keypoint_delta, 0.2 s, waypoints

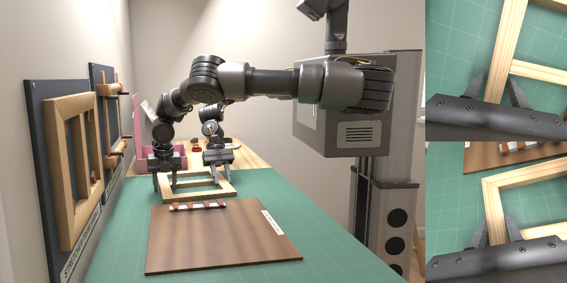R 26 369 1141, 15 76 -63, -97 0 -23, 36. L -173 370 1093, -4 98 17, 98 0 22, 50. Base. Camera 388, 0 19 98, 100 3 0

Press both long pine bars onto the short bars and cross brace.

R500500500514501503485500497 L500500500 B500500500
